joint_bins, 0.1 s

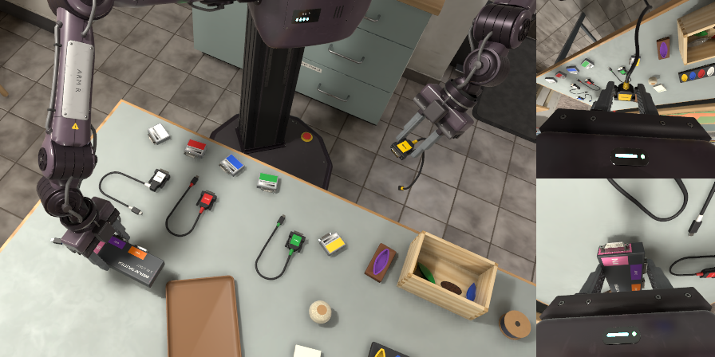R joints -45 118 4 75 -30 42 61, 498 -543 880, 23 27 -94, -76 65 0, 66. L joints 136 51 -126 116 -44 28 93, 482 97 1071, 16 -50 -85, 95 30 1, 37. Torso joints 701. Camera 926 -417 1895, -45 21 -87, 26 96 10

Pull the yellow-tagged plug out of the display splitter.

118 128 133 126 133 126 130 130 128 128 128 128 128 129 127 0 128
